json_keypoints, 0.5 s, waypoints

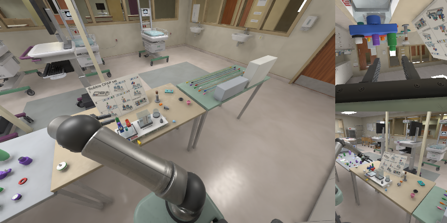R 589 160 195, 21 -93 -30, 98 22 1, 46. Base. Camera 2 107 706, 61 -38 -69, -52 -85 0
{"arm": {"points": [563.3, 271.7, 230.8, 556.6, 152.9, 194.4, 620.9, 167.4, 194.8]}, "base": [0.0, 0.0, 0.000]}

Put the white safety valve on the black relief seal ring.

{"arm": {"points": [565.4, 271.0, 236.5, 553.3, 154.1, 195.8, 618.1, 165.6, 196.6]}, "base": [0.0, 0.1, 0.000]}
